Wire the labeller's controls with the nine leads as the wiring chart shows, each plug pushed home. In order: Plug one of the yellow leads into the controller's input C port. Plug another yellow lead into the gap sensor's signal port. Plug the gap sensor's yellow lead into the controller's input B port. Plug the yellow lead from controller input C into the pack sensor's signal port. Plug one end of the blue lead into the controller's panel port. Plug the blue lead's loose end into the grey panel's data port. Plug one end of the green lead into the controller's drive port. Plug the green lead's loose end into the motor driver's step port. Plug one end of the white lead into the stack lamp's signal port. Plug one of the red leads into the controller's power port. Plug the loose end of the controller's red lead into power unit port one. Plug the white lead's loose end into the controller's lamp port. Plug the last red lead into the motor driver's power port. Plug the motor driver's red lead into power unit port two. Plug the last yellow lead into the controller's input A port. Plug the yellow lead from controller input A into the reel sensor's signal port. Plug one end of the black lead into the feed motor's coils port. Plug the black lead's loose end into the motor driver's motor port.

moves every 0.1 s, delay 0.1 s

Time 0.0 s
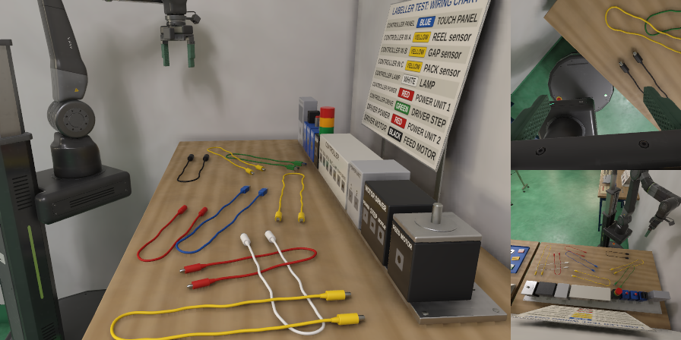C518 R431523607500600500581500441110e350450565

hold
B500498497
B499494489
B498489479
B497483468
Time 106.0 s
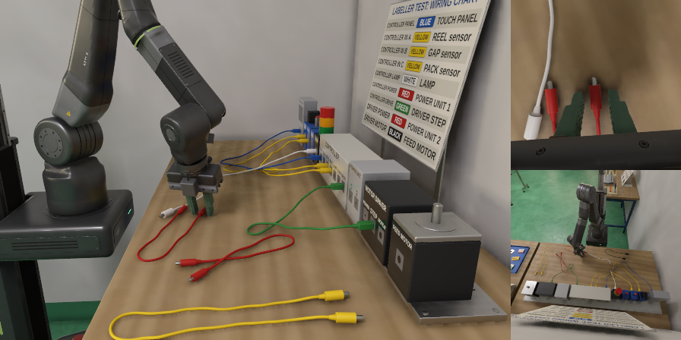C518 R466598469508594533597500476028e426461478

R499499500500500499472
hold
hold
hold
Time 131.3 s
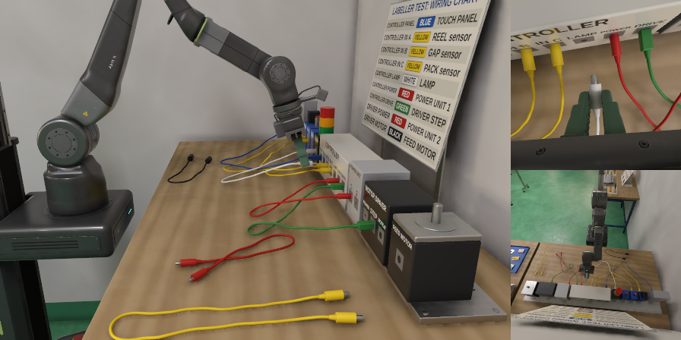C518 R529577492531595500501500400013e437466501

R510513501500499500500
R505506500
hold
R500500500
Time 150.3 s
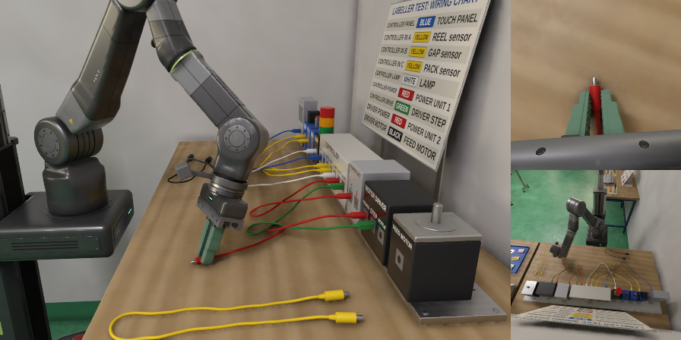C518 R473597414469594484455500589012e444475464

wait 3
R499495501
R500490501500499500500
R502483502500495500500
R504478503500490500500
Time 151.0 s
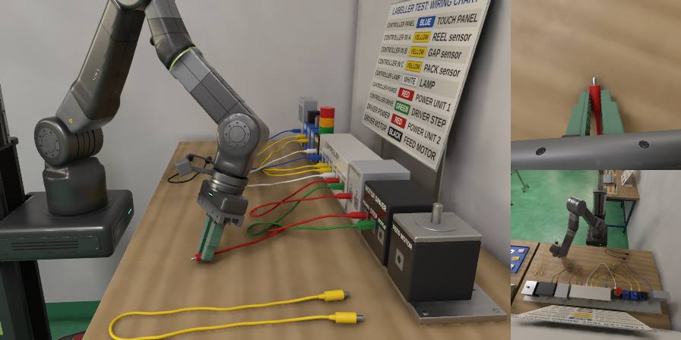C518 R473595414469594484454500589011e443474464

R508472504500482500500
R512469506500474500500
R516468508500468500500
R518469508500463500500
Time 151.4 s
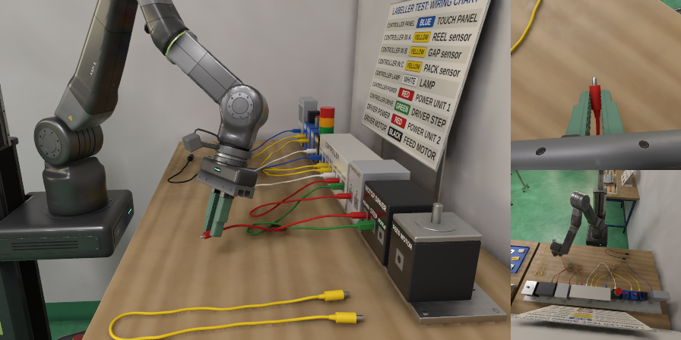C518 R477583416475594476429500571011e437469470

R521471509500461500500
R523475511500461500500
R526481513500461500500
R528487515501461500500
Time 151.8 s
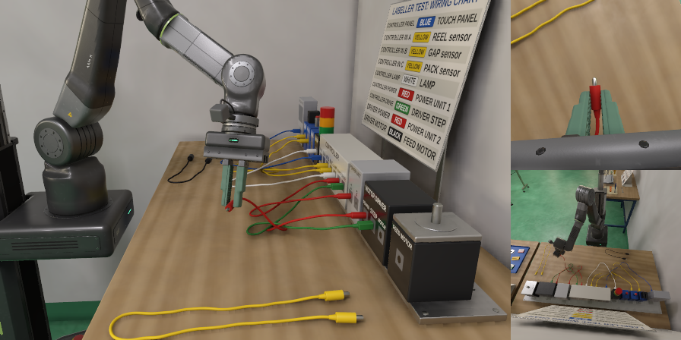C518 R486573419490594467404499528011e429463477

R531493517501461500500
R534498518500461499500
R535500519500461499500
R534499519500461500500
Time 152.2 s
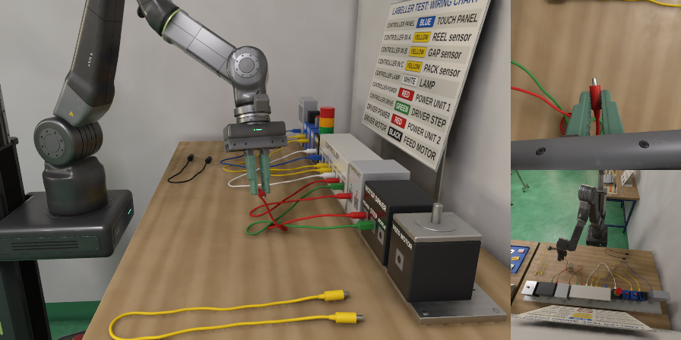C518 R501570427512594468406499465011e428461481

R533499520501461500500
R533500521501460500500
R532502521500460500500
R532504521500461500500
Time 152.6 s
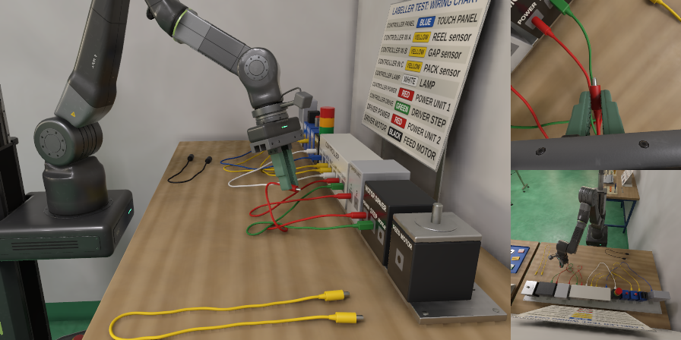C518 R515570436527594480441499419011e431462482

R531507520500462500500
R530510518501465500500
R528516515501472500500
R526520512500479499500
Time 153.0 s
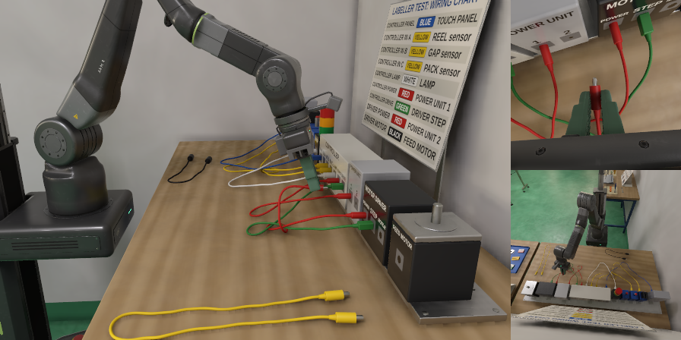C518 R529574444533594496490500400012e438467481

R521520508500488499500
R516517504500495500500
R510511501500498500500
R506506500
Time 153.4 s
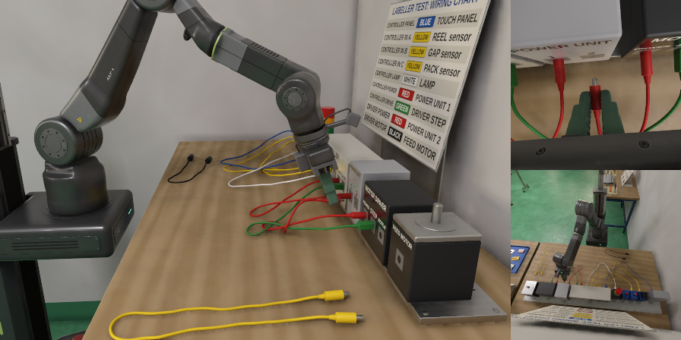C518 R538582447533594502506500400012e448474479

hold
hold
R499499501
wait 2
R502499501
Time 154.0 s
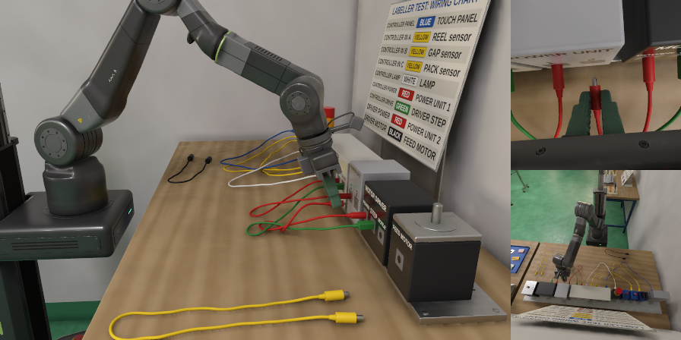C518 R539583447533594502506500400012e450476479

R505499501
R507499502
R508499502
R508499501
